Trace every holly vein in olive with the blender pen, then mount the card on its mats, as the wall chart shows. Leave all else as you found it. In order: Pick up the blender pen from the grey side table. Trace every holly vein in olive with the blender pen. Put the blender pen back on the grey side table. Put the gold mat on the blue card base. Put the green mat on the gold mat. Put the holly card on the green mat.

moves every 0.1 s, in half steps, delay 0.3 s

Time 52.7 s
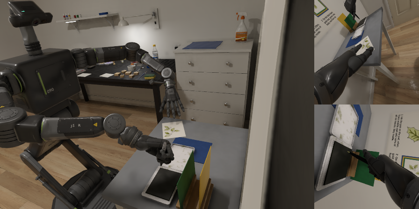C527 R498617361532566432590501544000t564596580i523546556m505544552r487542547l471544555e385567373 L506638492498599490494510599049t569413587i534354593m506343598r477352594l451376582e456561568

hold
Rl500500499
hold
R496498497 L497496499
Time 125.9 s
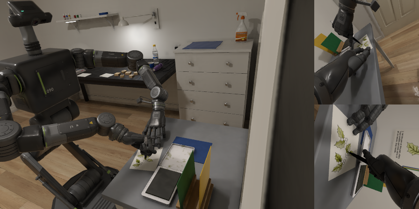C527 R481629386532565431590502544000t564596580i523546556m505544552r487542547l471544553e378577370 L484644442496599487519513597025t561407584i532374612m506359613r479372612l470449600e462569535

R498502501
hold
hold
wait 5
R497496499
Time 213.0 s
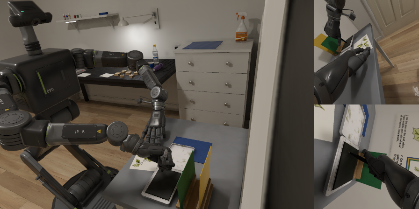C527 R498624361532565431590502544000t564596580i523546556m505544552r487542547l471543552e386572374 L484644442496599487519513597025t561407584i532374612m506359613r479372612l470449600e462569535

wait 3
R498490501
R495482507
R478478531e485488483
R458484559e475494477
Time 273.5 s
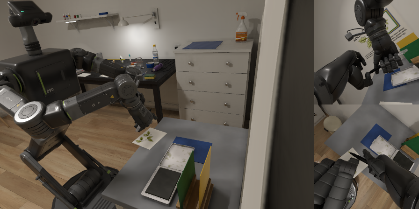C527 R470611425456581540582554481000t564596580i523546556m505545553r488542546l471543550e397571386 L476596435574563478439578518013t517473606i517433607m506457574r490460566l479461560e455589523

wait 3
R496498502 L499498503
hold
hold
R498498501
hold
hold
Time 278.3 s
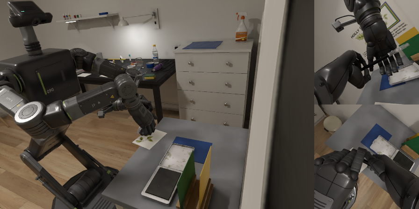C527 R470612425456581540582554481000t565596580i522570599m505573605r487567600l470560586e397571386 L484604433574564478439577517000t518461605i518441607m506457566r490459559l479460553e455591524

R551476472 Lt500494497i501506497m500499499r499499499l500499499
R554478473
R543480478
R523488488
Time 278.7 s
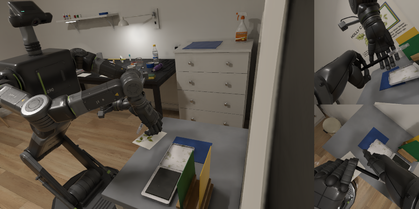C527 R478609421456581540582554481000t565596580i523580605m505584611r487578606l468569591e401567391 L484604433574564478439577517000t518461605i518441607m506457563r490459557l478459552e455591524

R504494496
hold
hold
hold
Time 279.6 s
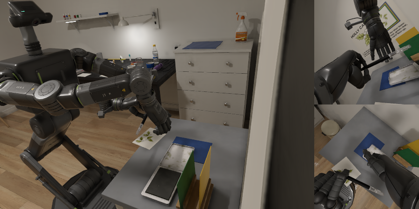C527 R485606418456581540582554481000t565596580i523580605m505584611r487578606l468569591e407560402 L484604433574564478439577517000t517461605i518441607m506456563r490458556l478458551e455591524

L473538464513504534500e491502464
L474538466513504534500
L472536467513506534500
L471540465513506534500
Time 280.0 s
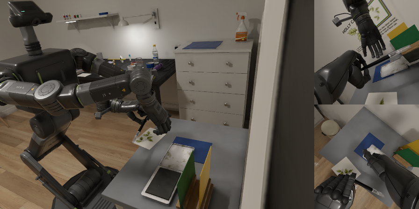C527 R485606418456581540582554481000t565596580i523580605m505584611r487578606l468569591e407560402 L480611428561577481427564523000t517461605i518441607m506456563r490458556l478458551e453593520

L473540464513506534500
L473540464513506534500
L474538466513506534500
L474538466512504532500e487498462
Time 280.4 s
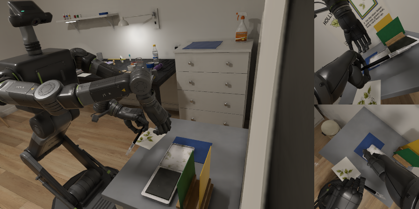C527 R485606418456581540582554481000t565596580i523580605m505584611r487578606l468569591e407560402 L474620421541590487415543530000t517461605i518441607m506456563r490458556l478458551e451594513

L474538466512504532500
L476540465512504532500
L478538469511506530500t502494498m500499500r500499499
L484534481505504520500
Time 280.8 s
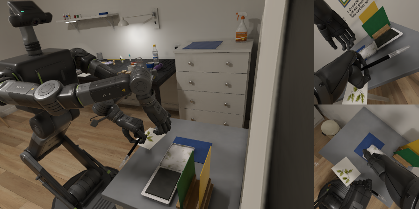C527 R485606418456581540582554481000t565596580i523580605m505584611r487578606l468569591e407560402 L468629414518598494409519536000t517461605i518441607m506456563r490458556l478458551e448594505

L493528495502502508500
L498524501
L499524503
L498520501
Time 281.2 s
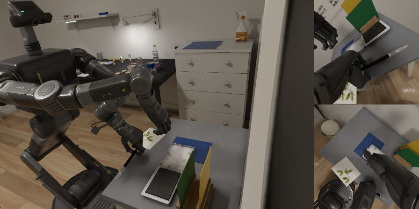C527 R485606417456581540582554481000t565596580i523580605m505584611r487578606l468569591e407560402 L464637409500600500408500539000t518461605i518441607m506455563r490457556l478458551e444595498

L498514501
L498506501
L499502503t501495498i501505498
Lt500498499i500502499
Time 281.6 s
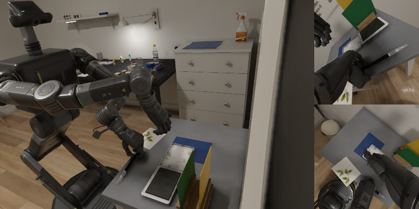C527 R485606417456581540582554481000t565596580i523580605m505584611r487578606l468569591e407560402 L464642409500600500408500540000t518461605i518441607m506455563r490457556l478458551e443597498

Lt500501500i500499500
Lt500501500i500499500
Lt500502500i500498500
Lt500503500i500498499
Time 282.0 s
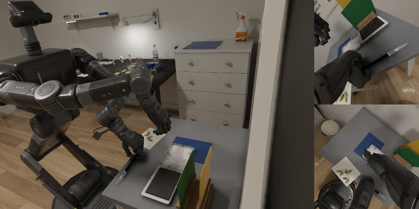C527 R485606417456581540582554481000t565596580i523580605m505584611r487578606l468569591e407560402 L464642409500600500408500540000t518462606i518441607m506455563r490457556l478458551e443597498

Lt500504501i499496500
Lt500504501m500500501r500500501l500500501
Lt500504500i500499500m500501505r500501504l501502503
Lt500503501m500500506l501503503
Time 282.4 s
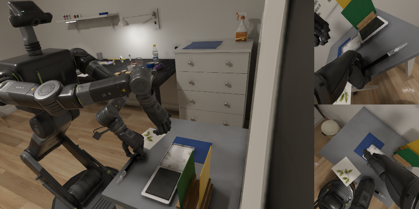C527 R485606417456581540582554481000t565596580i523580605m505584611r487578606l468569591e407560402 L464642409500600500408500540004t518465606i518438607m506455563r490457556l478458551e443598498

Lt500502500m500501506l501502503
Li500500501m500501505r500500502l501501503
Ll500500502
Lm500500502r500500502l500500502
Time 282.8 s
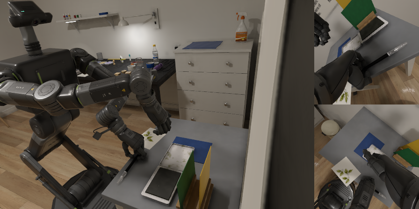C527 R485606417456581540582554481000t565596580i523580605m505584611r487578606l468569591e407560402 L464642409500600500408500540008t518469607i518436607m506455568r490458559l479461554e443598498

Lr500500502l500500502
Lm500500501r500500502
L498490501r500500502
L498476501r500501501l500500501
L498460501r500501501
L498446501m500500501r500501501e513474495
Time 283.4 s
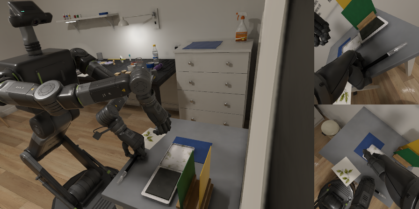C527 R485606417456581540582554481000t565596580i523580605m505584611r487578606l468569591e407560402 L464642409500600500408500540009t518470606i518436608m506456573r490458563l478461557e443597498

L500434500r500500501l501500501e517466494
L500420500r500500501
L499432503r500500501
L496462502
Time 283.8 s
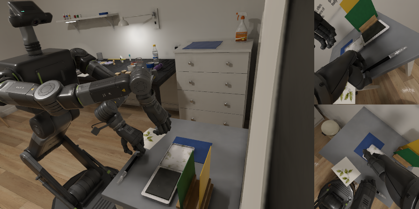C527 R485606417456581540582554481000t565596580i523580605m505584611r487578606l468569591e407560402 L464637409500600500408500540009t518470606i518436608m506457573r490459564l478461559e444595498

hold
hold
hold
hold
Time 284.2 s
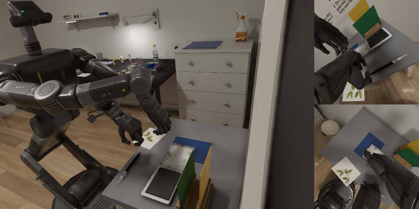C527 R485606417456581540582554481000t565596580i523580605m505584611r487578606l468569591e407560402 L464624409500600500408500540009t518470606i518436608m506457574r490459566l479461559e447589497

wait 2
L514496536
L524496571
L525498590
L509500580
L480498528e505504522
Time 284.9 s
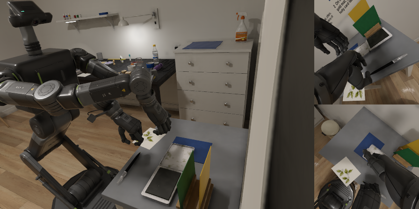C527 R485606417456581540582554481000t565596580i523580605m505584611r487578606l468569591e407560402 L465624410500600500408500540009t518470606i518436608m506457574r490459566l479461559e448590499

L452498471e489498465
L442496433e477494429
L449500430e472494427
L469498453
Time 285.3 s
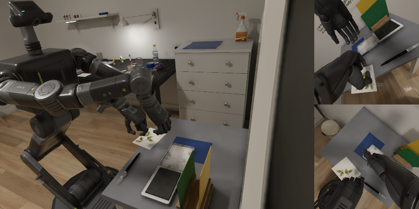C527 R485606418456581540582554481000t565596580i523580605m505584611r487578606l468569591e407560402 L467624425500600500408501539009t518470606i518436608m506457574r490459566l479461559e451593512

L487496484
hold
hold
hold
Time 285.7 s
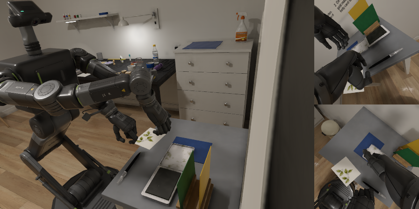C527 R485606417456581540582554481000t565596580i523580605m505584611r487578606l468569591e407560402 L457624412500600500408500540009t518470606i518436608m506457574r490459566l479461559e447591499

Lt500501501i500499502m500500501
Lt500507509i499491511m499499512r500500503l500500501
L498498501t501522517i500475517m498490532r499499525l501502514
Lt498534515i502467512m498462546r497474551l499490538
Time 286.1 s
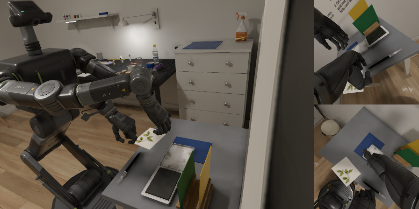C527 R485606418456581540582554481000t565596580i523580605m505584611r487578606l468569591e407560402 L457623412500600500408500540009t518470606i518436608m506457574r490459566l479461559e447591499

Lt498532507i504474504m498441536r497444549l494459546
Lt498519500m500458517r499444526l490438526
Lt499508498i502494499m500476501r500463504l494448502
Lt499503499i501497499m500489499r500482498l500477495
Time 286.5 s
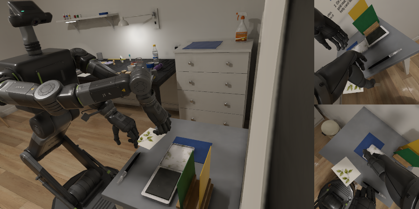C527 R485606417456581540582554481000t565596580i523580605m505584611r487578606l468569591e407560402 L457623412500600500408500540065t517499625i518404626m504433619r488447609l479459590e447591499

Ll502493497
Ll500496498
hold
Rt503497501i500502501
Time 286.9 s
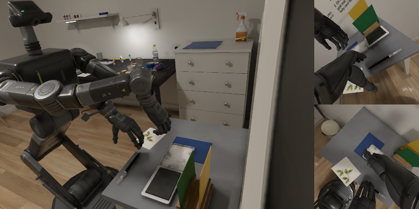C527 R485606417456581540582554481000t565596580i523580605m505584611r487578606l468569591e407560402 L457624412500600500408500540096t515512623i521395625m504395626r487395622l472399604e447591499

Rt516475512i499513506m500507502r500503501
Rt514440529i499531508m499519502r500516505l500509506
Rt488411535i498539502m499533501r500530505l501530508
Rt446401517i498532495m499532498r500537501l501547497
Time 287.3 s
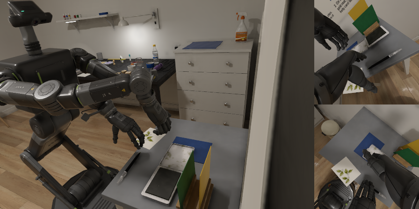C527 R485606417456581540582554481000t567594581i523582606m505584611r487578606l468569591e407560402 L457623412500600500408500540096t515512623i521396625m504393626r487393621l472396602e447591499

Rt438427498i499518493m500525494r501529496l502540488
Rt461461489i500507497m500513495r500518493l501522486
Rt486486491r500511494
Rt496496496l500504495
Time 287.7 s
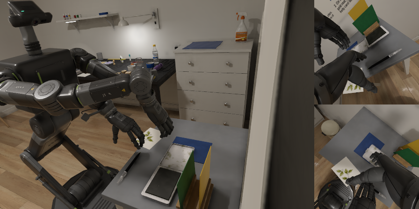C527 R485606417456581540582554481096t544488619i521626609m504621612r487616611l469611596e407560402 L457623412500600500408500540096t515512623i521396625m504393626r487393621l472396602e447591499

Rt497498498
Rt497499498
Rt497500499
Rt499505505i500494505m500495505r500495505l502496505 L504498512500508500500t500495502i500505501m500506500r500506500l501504502
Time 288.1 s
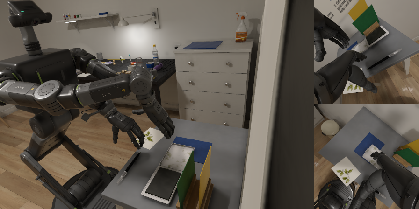C527 R485606417456581540582554481096t517464608i521630607m504630608r487630604l469624584e407560402 L457623412500600500408500540096t515512623i521396625m504393626r487393621l472396602e447591499

Rt500511508i500488509m500489509r500489510l503491510 L513496529501524502500t500489502i500511501m500511500r500512500l501508504
Rt501512509i500487510m500488510r500489509l502491509 L520494544501536502500t500488501i500509500m500511500r500512500l500507504
Rt501510506i500488508m500488508r500488509l501491509 L523494549502540504500t500489500i500506498m500511499r500512500l500505503
Ri500493505m500495504r500494504l500491507 L523494549502540504500i500507499m500511500r500512500l500507503
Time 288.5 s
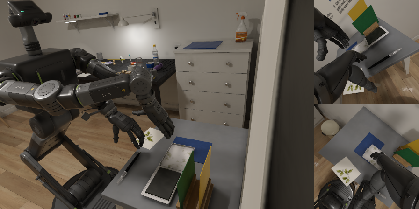C527 R485606417456581540582554481096t514467610i521626610m504627611r487628607l470623586e407560402 L458624413500600500410500543096t515510624i521401626m504397626r487397622l472398604e447592500

Rt500504502i500496503m500495503r500494503l500497503 L523494549502542504500i500511500m500512500r500512500l500510503
Rt500503502i500497502m500496502r500496502l500496503 L522494547501542502500t500497498i500512500m500512500r500512500l500510502
Rt500504502i500499500m500499500 L522494547501540502500t500491500i500512500m500512500r500511500l500511500
R491500500496500496500t500505501i500493503m500495502 L520494544501538502500t500488500i500505500m500505500r500505500l500511500e515482560
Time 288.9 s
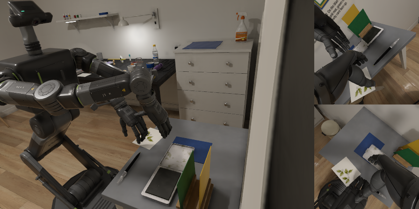C527 R485606418456581540582554481096t516479618i521613620m504615621r487615617l472610599e407560402 L463623423499600502425498566069t515496625i521412625m504412625r487414622l472407608e453591514

R477506503490500489500t500495497i500499500m500499501 L517494538503532501500t500488500i500505500m500505500r500504500l500504500
R463512503486500485500t500501500m499500500 L514494531503528501500t500494500i500501500m500501500l500504500
R456514502484498481500t500514504i500495501m500498500e452528423 L513496529501528502500i500505500m500503500
R450516503480498479500t500528507i499488504m500493501e447522426 L517494538501532502500t500498500i500502500
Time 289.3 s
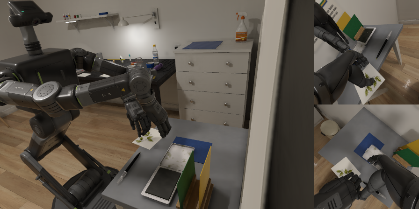C527 R484606418458582538583552480096t515484620i521608623m504610623r487611619l471608600e407561401 L467622432498600503446496584047t515486625i521425626m504424625r487426622l472423609e456589527

R445518506478498475500t501536504i499483504m500490501e442522430 L521494546502538504500t500497500m500501500
R444520508478496475500t500489498i500506499m500502501r500498501l500499501e446522442 L522494547502540504500t500491498i500503499m500502499
R443520506478496473500t500476495i501513496m500507499r500500501l501500500e448518450 L522494547502542504500t500499500i500499500m500501500
R443522506477496476500 L522494547503542501500t500500501i500499500
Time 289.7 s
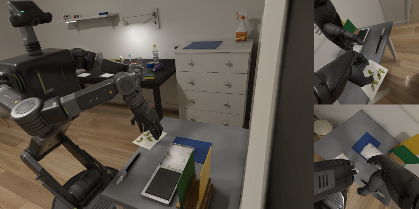C527 R476610418470592526589537474086t515502625i521600625m504605624r487611619l471608600e397567385 L471621439498600505466495594039t515481625i521429626m504428625r487428622l472425609e457587536

R443520506476498474500r500501500 L524492548503542501500t500502501
R443524506478498475500 L522496547502540504500m500499500
R452520506482498478500i500501500 L522496547502540504500
R470510504489498488500t500499500 L521494546501540502500
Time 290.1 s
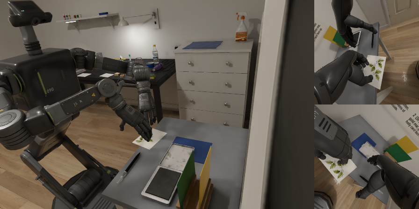C527 R466615418487599510595515472096t515485621i521609622m504610623r488611620l472608600e386571374 L475620449498600507494493600035t515479625i521428625m504428625r487428622l472425609e458584543

L517494538503534501500
L509496522500520500500
R498500501
hold
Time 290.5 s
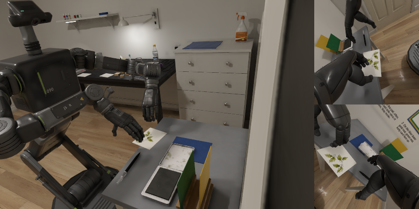C527 R459618419500600499596499472096t515484620i521610622m504610623r488611620l472608600e379574369 L480620458499600508522492597036t515478625i521428625m504428625r487428622l472425609e458582546

hold
hold
B505501497
B516502491
B528504484
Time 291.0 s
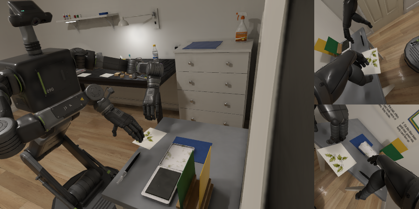C527 R458619419500600499596500472096t515483620i521610622m504610623r488611620l472608600e379574369 L481620460499600508527492596036t515478625i521428625m504428625r487428622l472425609e458582547

B539505478
B547506473
B552506470
B553506469
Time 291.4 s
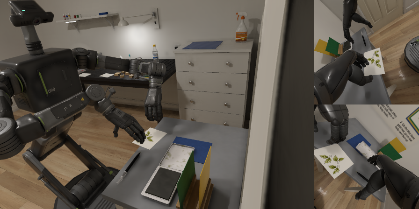C527 R462618414500600499595499470096t515483620i521610622m504610623r488611620l472608600e382574366 L485619455500600508530492595036t515478625i521428625m504428625r487428622l472425609e465582542

B549506471
L494494502502500499500 B543505475
B534504480
B524503486
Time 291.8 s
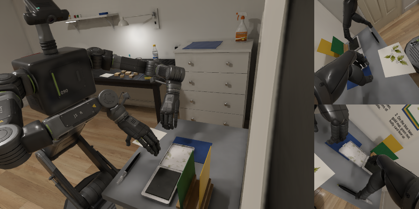C527 R477619396499600499592500461096t515483620i521610622m504610623r488611620l472608600e392574356 L504620435500600508538492592036t515478625i521428625m504428625r487428622l472425609e491582523

L494496502 B511501493
hold
hold
hold
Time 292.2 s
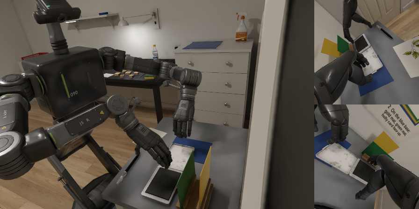C527 R486619383499600499590500456096t515483620i521610622m504610623r488611620l472608600e398574348 L515620419501600509544491589036t515478625i521428625m504428625r487428622l472425609e508581509

hold
hold
hold
hold
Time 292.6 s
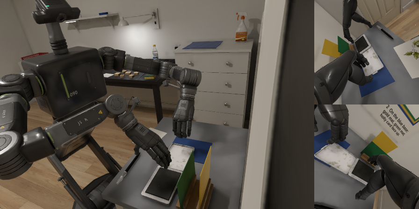C527 R485618383500600499589500455096t515483620i521610622m504610623r488611620l472608600e398574348 L514619419501600509544491589036t515478625i521428625m504428625r487428622l472425609e508581508

hold
hold
hold
R518512491
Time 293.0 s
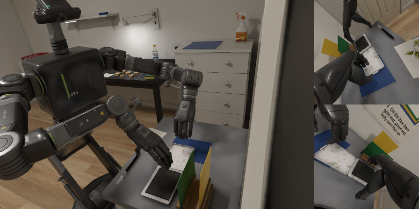C527 R486619382499600499589500455096t515483620i521610622m504610623r488611620l472608600e398574348 L515620419501600509544491589036t515478625i521428625m504428625r487428622l472425609e508581508

R538524484
R547530479502498499500
R544524482
R526514488
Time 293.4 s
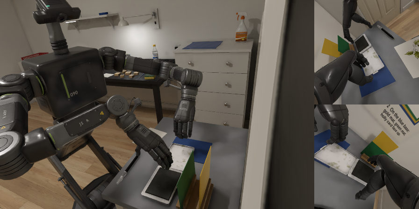C527 R487619382500600499589500455096t515483620i521610622m504610623r488611620l472608600e399574348 L515620419501600509544491589036t515478625i521428625m504428625r487428622l472425609e508581508

hold
hold
hold
hold
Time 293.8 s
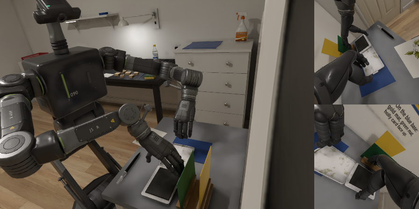C527 R495625378500600500590500456096t515483620i521610622m504610623r488611620l472608600e403577351 L515620419501600509544491589036t515478625i521428625m504428625r487428622l472425609e508581508

hold
hold
R498524504
R500548507
R500550507
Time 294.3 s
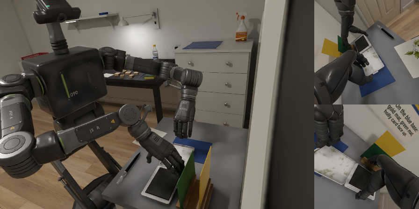C527 R495625378500600500590500456096t515483620i521610622m504610623r488611620l472608600e403577351 L515620419501600509544491589036t515478625i521428625m504428625r487428622l472425609e508581508

R500534503e502512506
R498526501
R497522500
R497514500
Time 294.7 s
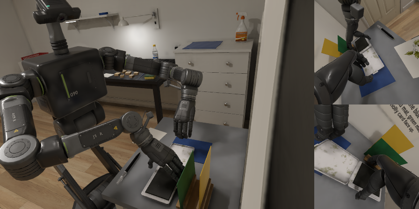C527 R496633379500600500590500456096t515483620i521610622m504610623r488611620l472608600e403581353 L515620419501600509544491589036t515478625i521428625m504428625r487428622l472425609e508581508

hold
hold
Rt500502502i500497502m500498502r500495502l500495503
Rt500507504i500492504m500492503r500493502l500493504
